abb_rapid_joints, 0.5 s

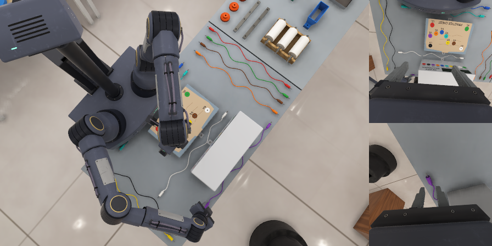R joints 16 67 33 53 -36 62 -62, 663 -151 917, 9 33 -94, -96 27 0, 28. L joints -45 24 0 78 -14 93 46, 377 -4 1241, 0 0 -100, 0 100 0, 110. Torso joints 577. Base. Camera 453 -42 2131, -10 11 -99, 78 63 -1
T_ROB_R: MoveAbsJ [15.9,67.4,33.4,53.5,-35.5,61.9,-61.9], vmax, fine, tool0;
T_ROB_R: g_MoveTo 27.6;
T_ROB_L: MoveAbsJ [-44.6,23.5,-0.1,78.2,-14.2,92.5,45.6], vmax, fine, tool0;
T_ROB_L: g_MoveTo 110.0;
Set_torso [576.6];
Set_base [0.0,0.0,0.0];

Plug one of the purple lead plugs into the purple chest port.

T_ROB_R: MoveAbsJ [16.5,71.3,32.2,52.5,-36.2,58.7,-63.0], vmax, fine, tool0;
Set_base [0.2,-0.2,0.0];
